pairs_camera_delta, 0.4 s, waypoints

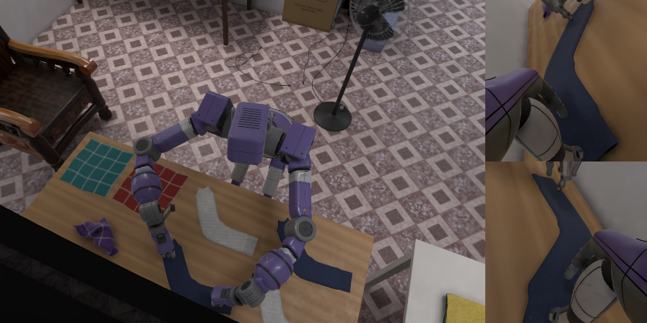R -300 368 1352, -1 52 86, 38 79 -47, 28, tips 15 17 124, 15 77 125, 6 43 74, -10 40 66. L -78 541 1253, -7 67 74, 96 23 -13, 28, tips 15 -17 124, 15 -77 125, 6 -44 74, -10 -41 66. Base. Camera 2184, 1 -52 -86

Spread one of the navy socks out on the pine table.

R: position x=+1 y=+2 z=+3 rotation rx=-0.2 ry=+0.0 rz=+0.0 grip=+1 thumb thumb_x=+0 thumb_y=+0 thumb_z=+0 index index_x=+1 index_y=+0 index_z=+0 middle middle_x=+0 middle_y=+1 middle_z=+0 ring ring_x=+0 ring_y=+0 ring_z=+0 | L: position x=-1 y=+2 z=+3 rotation rx=-0.1 ry=+0.0 rz=+0.0 grip=+1 thumb thumb_x=+0 thumb_y=+0 thumb_z=+0 index index_x=+1 index_y=+0 index_z=+0 middle middle_x=+0 middle_y=+0 middle_z=+0 ring ring_x=+0 ring_y=+0 ring_z=+0 | base forward=-1 left=+0 turn_left=+0.0
